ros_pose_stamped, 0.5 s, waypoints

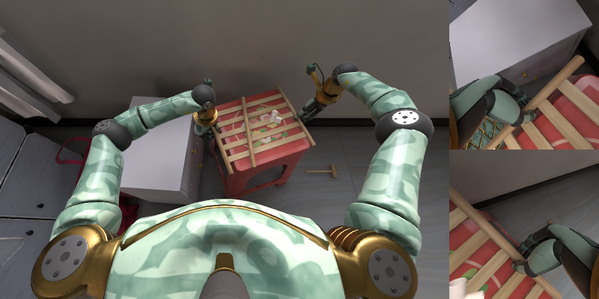R 471 -263 431, -21 61 -76, 26 -72 -64, 11, tips 13 27 104, 18 49 105, 3 50 105. L 414 32 431, 19 -54 -82, 27 -77 57, 11, tips 13 -28 104, 18 -51 106, 3 -52 105. Head 0 66. Camera 115 -2 965, 40 0 -92, 0 -100 0
right_pose: {position: {x: 0.4711, y: -0.2629, z: 0.4312}, orientation: {x: -0.926, y: -0.159, z: 0.057, w: 0.338}}
right_gripper: {position: 0.0105}
right_thumb: {thumb_x: 0.0129, thumb_y: 0.0266, thumb_z: 0.1042}
right_index: {index_x: 0.0180, index_y: 0.0495, index_z: 0.1054}
right_middle: {middle_x: 0.0030, middle_y: 0.0500, middle_z: 0.1052}
left_pose: {position: {x: 0.4145, y: 0.0323, z: 0.4314}, orientation: {x: 0.940, y: 0.160, z: 0.052, w: 0.296}}
left_gripper: {position: 0.0107}
left_thumb: {thumb_x: 0.0129, thumb_y: -0.0280, thumb_z: 0.1042}
left_index: {index_x: 0.0178, index_y: -0.0508, index_z: 0.1057}
left_middle: {middle_x: 0.0033, middle_y: -0.0517, middle_z: 0.1050}
head: {pan: 0.000, tilt: 1.152}

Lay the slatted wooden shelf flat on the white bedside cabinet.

right_pose: {position: {x: 0.4714, y: -0.2629, z: 0.4436}, orientation: {x: -0.926, y: -0.159, z: 0.057, w: 0.338}}
right_gripper: {position: 0.0000}
right_thumb: {thumb_x: 0.0138, thumb_y: 0.0385, thumb_z: 0.1001}
right_index: {index_x: 0.0173, index_y: 0.0394, index_z: 0.1016}
right_middle: {middle_x: 0.0041, middle_y: 0.0443, middle_z: 0.1033}
left_pose: {position: {x: 0.4144, y: 0.0327, z: 0.4441}, orientation: {x: 0.940, y: 0.160, z: 0.052, w: 0.296}}
left_gripper: {position: 0.0000}
left_thumb: {thumb_x: 0.0138, thumb_y: -0.0406, thumb_z: 0.1006}
left_index: {index_x: 0.0174, index_y: -0.0399, index_z: 0.1017}
left_middle: {middle_x: 0.0033, middle_y: -0.0468, middle_z: 0.1030}
